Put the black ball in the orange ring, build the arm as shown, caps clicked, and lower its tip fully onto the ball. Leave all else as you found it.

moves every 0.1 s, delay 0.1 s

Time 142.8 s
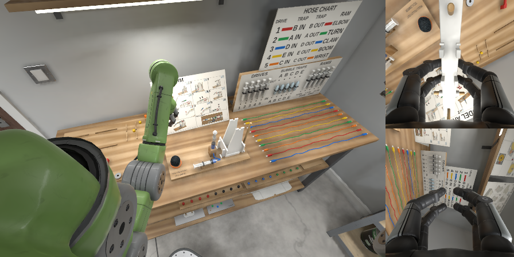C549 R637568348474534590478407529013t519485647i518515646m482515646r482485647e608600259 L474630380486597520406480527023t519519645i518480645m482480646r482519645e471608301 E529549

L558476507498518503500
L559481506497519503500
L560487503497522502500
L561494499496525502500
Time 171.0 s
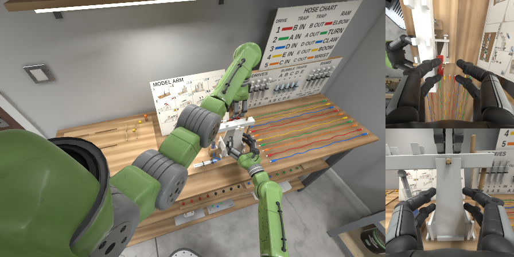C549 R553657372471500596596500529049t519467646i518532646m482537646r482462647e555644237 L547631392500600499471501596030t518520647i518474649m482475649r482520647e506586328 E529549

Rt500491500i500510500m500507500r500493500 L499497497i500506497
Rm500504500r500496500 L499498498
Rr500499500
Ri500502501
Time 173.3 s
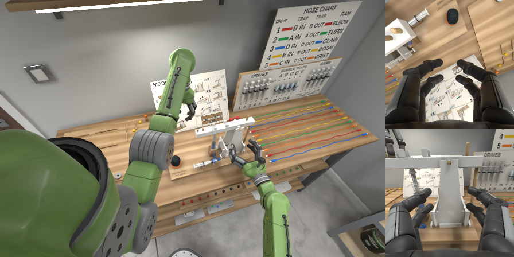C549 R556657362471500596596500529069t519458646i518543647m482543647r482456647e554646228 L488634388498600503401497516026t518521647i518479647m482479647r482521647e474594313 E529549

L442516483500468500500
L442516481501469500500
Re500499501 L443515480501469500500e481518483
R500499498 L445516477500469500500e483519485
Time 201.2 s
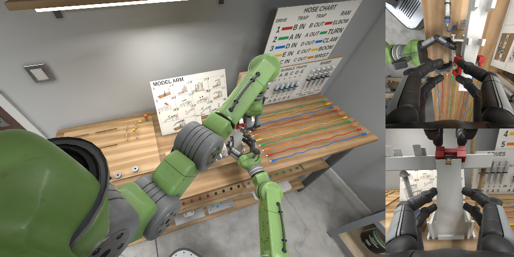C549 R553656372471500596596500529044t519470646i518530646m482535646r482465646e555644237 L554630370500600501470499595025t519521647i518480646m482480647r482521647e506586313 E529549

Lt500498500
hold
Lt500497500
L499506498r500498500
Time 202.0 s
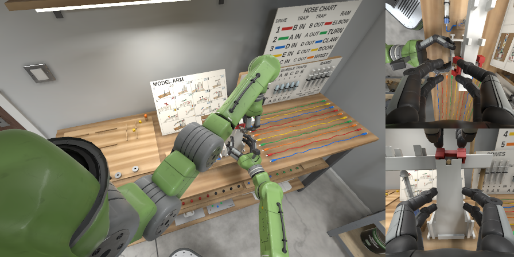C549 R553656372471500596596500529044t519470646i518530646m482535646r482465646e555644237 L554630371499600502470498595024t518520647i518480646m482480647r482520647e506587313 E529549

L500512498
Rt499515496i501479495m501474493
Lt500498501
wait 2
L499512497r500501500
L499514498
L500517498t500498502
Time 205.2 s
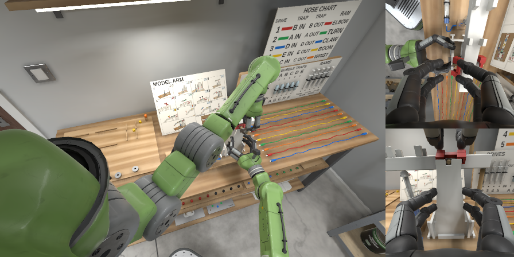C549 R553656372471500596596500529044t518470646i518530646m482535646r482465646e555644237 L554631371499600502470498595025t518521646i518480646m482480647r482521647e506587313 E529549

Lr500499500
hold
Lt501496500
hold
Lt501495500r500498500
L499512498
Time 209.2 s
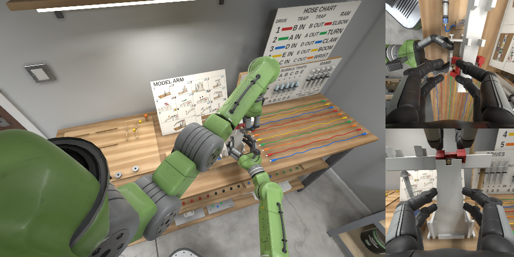C548 R553656372471499596596500529044t518470646i518530646m482535646r482466646e556644238 L554631372499600503470497595022t519518646i518480646m482480647r482520646e506588314 E529549

Ri498480495m498474493r498524493
Ri498480495m498474492r498524493 Lr500499501
Ri498480495m498474492r498524493 L500515497t499502502
Ri498480495m498474492r498524493 L500510497
Ri498480495m498474493r498524493 L501505496496500499500
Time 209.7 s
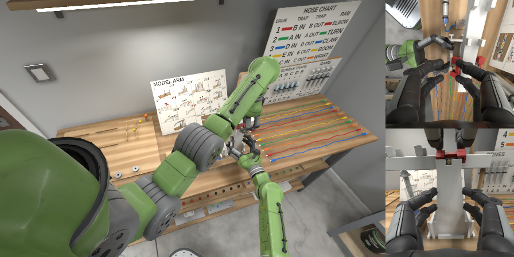C549 R553656372471499596596500529044t519471646i518530646m482535646r482466646e556644238 L554631372499600503470497595023t518519646i518480646m482480647r482520647e506588314 E529549

Ri498480495m499474493r499524493 L501501496
Ri499480495m499474493r499524493 L500499497
Ri499480495m499474493r499525493 L500500497t500498500r500496499
Ri499480495m499474493r499525493 L500502497t500497500
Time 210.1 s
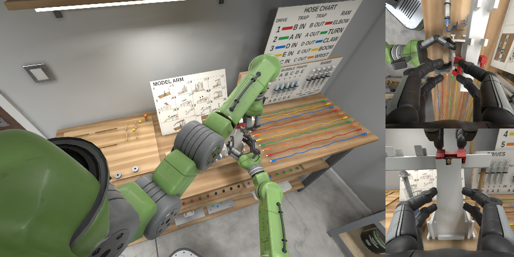C549 R553656372471500596596500529044t519470646i518530646m482535646r482465646e555644237 L554630370499600501470499595027t518523648i518480646m482480647r482522648e506586313 E529549

Ri499480495m499474493r499525493 Lt501496499r500496499
Ri499480495m499474493r499524493 Lt501495498r500495498
Ri499480495m499474493r499524493
Ri499480495m499474493r499525493 Lt500495498
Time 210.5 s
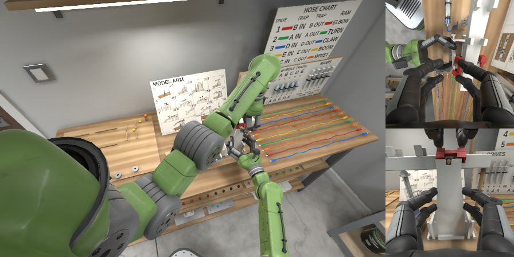C549 R553656372471500596596500529044t519470646i518530646m482535646r482465646e555644237 L554629370500600501470499595025t518522648i518480646m482480647r482520647e506586313 E529549

Ri499480495m499474493r499525493
Rt499515496i499480495m499474493r499524493
Ri499480495m499474493r499524493 Lr500499500
Ri499480495m499474493r499524493 L500506498r500501500
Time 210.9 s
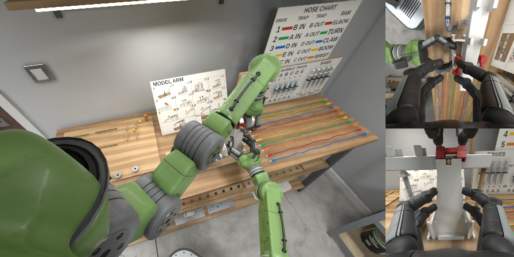C549 R553656372471500596596500529044t519470646i518530646m482535646r482466646e555644237 L554629370500600501470499595023t518520646i518480646m482480647r482517646e506586313 E529549

Ri499480495m499474493r499524493 L500508498
Ri499480495m499474493r499524493 L500510498
Ri499480495m499474493r499524494 L499512498r500501501
Ri499480495m499474493r499524493 L499512498
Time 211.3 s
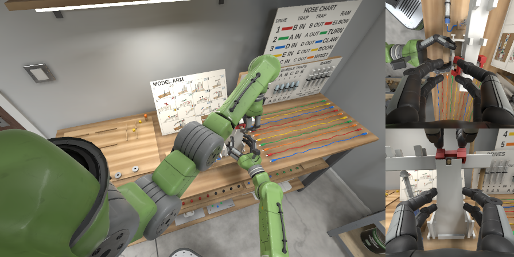C549 R553656372471500596596500529044t519470646i518530646m482535646r482466646e555644237 L554630370500600501470499595025t518521646i518480646m482480647r482519646e506586313 E529549

Ri499480495m499474493r499524493
Ri499480495m499474493r499524493 Lt500496500r500499500
Ri499480495m499474493r499524493 Lt500495500
Ri499480495m499474493r499524493
Ri499480495m499474493r499524493
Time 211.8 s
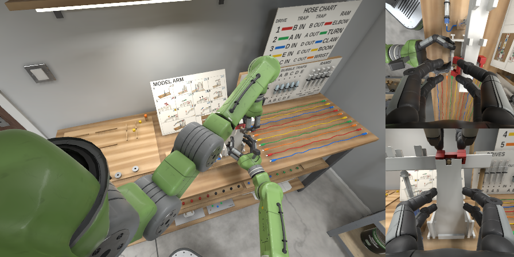C549 R553656372471499596596500529044t519470646i518530646m482535646r482466646e555644237 L554631371499600502470498595025t518521647i518480646m482480647r482521647e506587313 E529549

Ri499480495m499474493r499524493
Ri499480495m499474493r499524493 L500511497r500498500
Ri499480496m499474493r499524494 L500513497
Ri499480496m499474493r499524494 L500516497t501495499
Ri499480495m499474493r499524493
Ri499480495m499474493r499524494 L500516496t500495500
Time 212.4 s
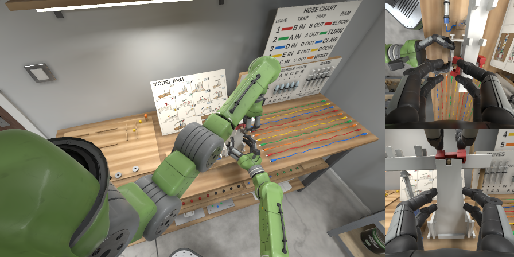C549 R553656372471499596596500529044t519471646i518530646m482535646r482466646e556644237 L554631371499600502470497595024t519520646i518480646m482480647r482520647e506587313 E529549

Ri499480495m499474493r499524494
Ri499480495m499474493r499524494 Lr500498499
Ri498480495m499474493r499524493
Ri498480495m499474493r499524493
Ri498480495m498474493r498524493
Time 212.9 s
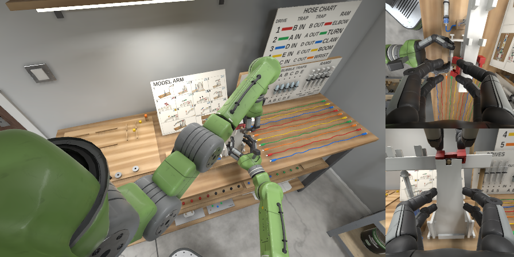C549 R553656372471499596596500529044t519470646i518530646m482535646r482466646e556644238 L554631371499600503470497595024t519520646i518480646m482480647r482520646e506588313 E529549

Ri498480495m498474493r498524494 L500512497r500498500
Ri498480495m498474493r498524494 L499506497
Ri498480495m498474493r498524493 L499501498
Ri498480496m498474493r498524494 L499498499
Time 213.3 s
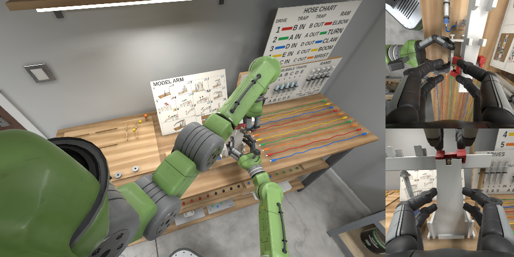C549 R553656372471499596596500529044t519470646i518530646m482535646r482466646e556644237 L554631371499600502470498595025t518521647i518480646m482480647r482521647e506587313 E529549

Ri498480496m498474493r498524494 L500497498
Ri498480496m498474493r498524494 Lt500495499r500497500
Ri498480495m498474493r498524494 Lr500499500
Ri498479495m498474493r498524494 Lr500501500
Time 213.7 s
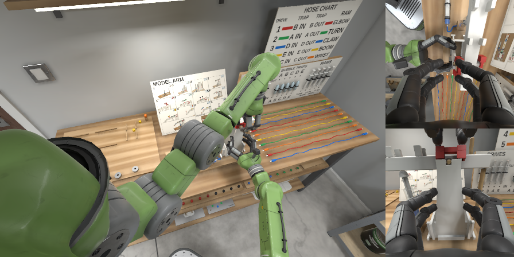C549 R553656372471500596596500529044t519470646i518530647m482535646r482466646e555644237 L554629370499600500470499595020t519516646i518480646m482480647r482519646e506585313 E529549

Ri498479495m498474493r498524494 Lt500501500
Ri498479495m498474493r498524494 Lt499503500r500503501
Ri498479495m498474493r498524494 L499502499r500503501
Ri498479495m498474493r498524494 Lt500504501r500503501
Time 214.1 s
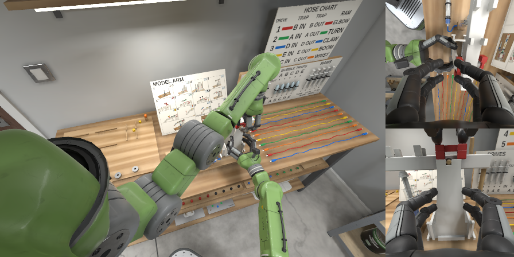C549 R553656372471500596596500529044t519470646i518530647m482535646r482466646e555644237 L554629370500600500470500595019t519515646i518480646m482480647r482518646e506585313 E529549

Ri498479495m498474493r498524494 Lt500504501r500503501
Ri498479495m498474493r498524494
Ri498479495m498474493r498524494 Lt500503501
Ri498479495m498474493r498524494 Lt500503501
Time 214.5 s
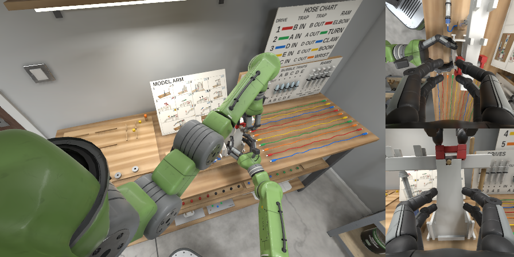C549 R553656372471500596596500529044t519470646i518530647m482535646r482466646e555644237 L554629370500600500470500595022t518519646i518480646m482480647r482521647e505585313 E529549

Ri498479495m498474493r498524494
Ri498479495m498474493r498524494 L499501499
Ri498479495m498474493r498524494 Lt500502500
Ri498479495m498474493r498524494 L500500499r500499500
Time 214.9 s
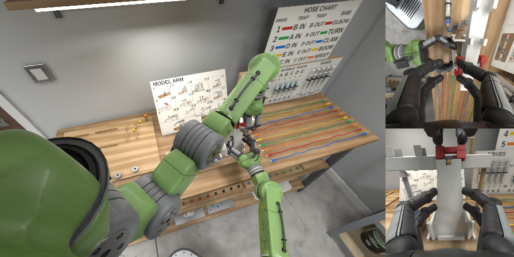C549 R553656372471500596596500529044t519470646i518530647m482535646r482466646e555644237 L554629370500600500470500595024t518521647i518480646m482480647r482522647e505585313 E529549

Ri498479495m498474493r498524494 L500499499r500498500
Ri498479495m498474493r498524494 L499498498t501500500
Ri498479495m498474493r498524494 L499498498t500498500r500498500
Ri498479494m498474493r498524494 L499498499
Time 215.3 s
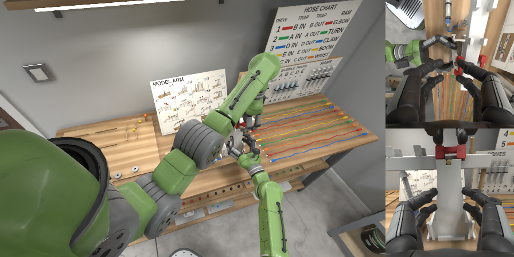C549 R553656372471500596596500529044t519470646i518530647m482535646r482466646e555644237 L554629370500600500470500595026t518522647i518480646m482480647r482521647e505585313 E529549

Ri498479494m498474493r498524494 L499497499
Ri498479494m498474493r498524494 L499496500
Ri498479495m498474493r498524494 L499495501
Ri498479495m498474493r498524494 L498494505
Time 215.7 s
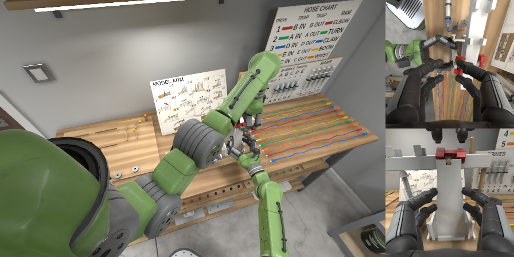C549 R553656372471500596596500529044t519470646i518530647m482535646r482466646e555644237 L554628370500600500470500595024t518520647i518480646m482480647r482520647e505584313 E529549

Ri498479495m498474493r498524494 L496494508
Ri498479494m498474493r498524494e500499502 L496496509e501501509
Ri498479494m498474493r498524494 L496499509e501502508
Ri498479494m498474493r498524494 L497500506
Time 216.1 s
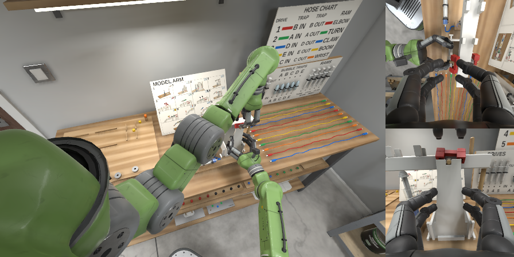C549 R553656372471500596596500529044t519470646i518530647m482535646r482466646e555644237 L553626373500600499470500595024t518520647i518480646m482480647r482520647e506583315 E529549

Ri498479494m498474493r498524494 L498499502
Ri498479494m498474493r498524494
Ri498479494m498474493r498524494 L500499499
Ri498479494m498474493r498524494
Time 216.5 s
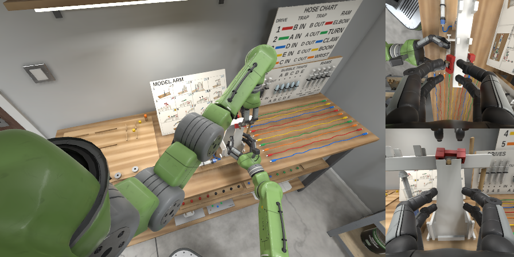C549 R553656372471500596596500529044t519470646i518530647m482535646r482466646e555644237 L552626375500600500470500595024t518520647i518480646m482480647r482520647e506583316 E529549

Ri498479494m498474493r498524494
Ri498479494m498474493r498524494
Ri498479494m498474493r498524494
Ri498479494m498474493r498524494 L499499498500498500500t500503500i500497501m500497500r500502500
Rt501515496i498479494m498474493r498524494 L499499498498488500500t500508500i500491501m500492500r500508500
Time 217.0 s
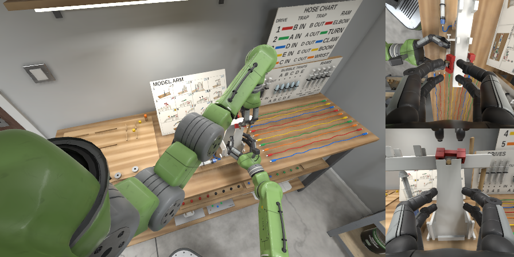C549 R553656372471500596596500529044t519470646i518530647m482535646r482466646e555644237 L552626375500600500470500595024t518520647i518480646m482480647r482520647e506583317 E529549

Ri498479494m498474493r498524494 L500500497496477500500t500513500i500486500m500487500r500513500e502493506
Ri498479494m498474493r498524494 L500500497495473501500t500515500i500484500m500485500r500516500e503495508
Rt500515496i498479494m498474493r498524494 L500500497494472501500e503497509
Ri498479494m498474493r498524494 L500500497494471502500i500494500e503496509
